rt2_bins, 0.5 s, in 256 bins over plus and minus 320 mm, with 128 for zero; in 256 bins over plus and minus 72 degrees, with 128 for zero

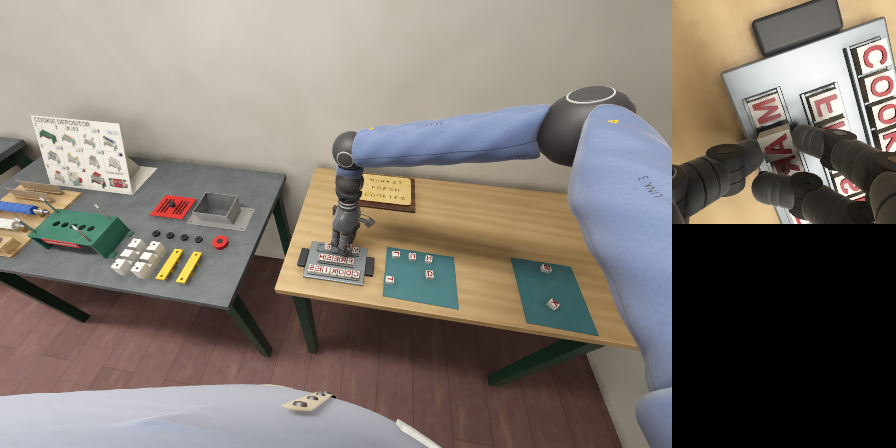R 639 177 46, -10 -2 -99, -97 20 9, 5, tips 0 -26 177, 15 15 178, -15 -11 160. Base. Camera 131 25 797, 60 22 -77, 34 -94 0

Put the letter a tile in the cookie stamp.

0 128 128 125 128 128 128 255 128 128 128 128 128 128 128 128 128 128 128 128
